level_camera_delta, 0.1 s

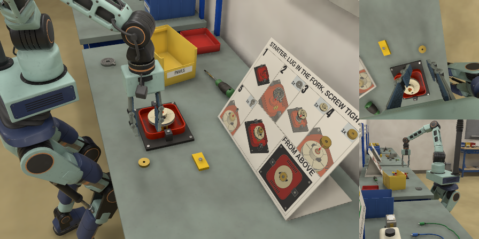R -88 622 738, 1 100 0, -95 1 -32, 50. Base. Camera 729, 0 63 78, 100 0 0

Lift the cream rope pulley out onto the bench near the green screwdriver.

R514499552501490501501 B500500500
